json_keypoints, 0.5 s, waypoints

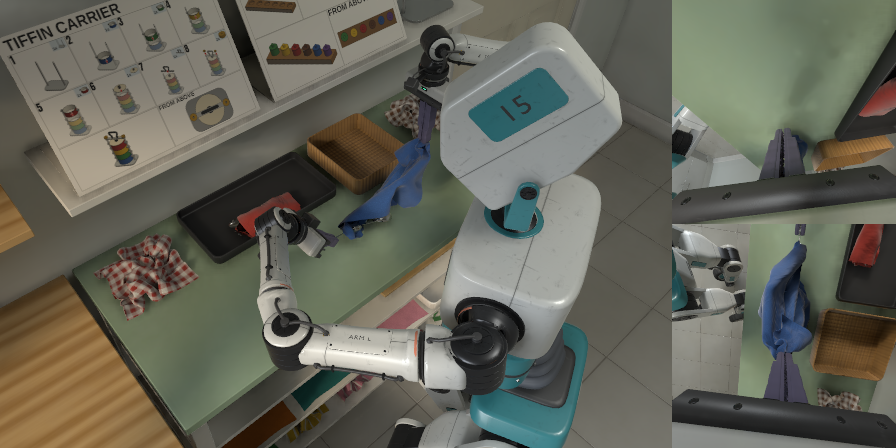R 345 -375 1003, -1 0 -100, 91 -40 -1, 2. L 468 -90 839, -22 -63 -74, 93 -37 4, 3. Base. Camera 51 764 1942, 29 -61 -74, -90 -43 0
{"right": {"points": [346.6, -375.1, 1123.4, 335.4, -370.4, 1003.6, 355.4, -379.3, 1003.3]}, "left": {"points": [493.7, -14.3, 928.8, 478.2, -94.3, 840.0, 456.8, -85.8, 839.0]}, "base": [0.0, 0.0, 0.000]}

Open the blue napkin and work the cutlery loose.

{"right": {"points": [346.6, -375.0, 1123.6, 336.2, -370.8, 1003.7, 354.5, -378.9, 1003.5]}, "left": {"points": [499.7, 1.4, 928.7, 482.8, -78.2, 839.9, 464.2, -70.8, 839.0]}}
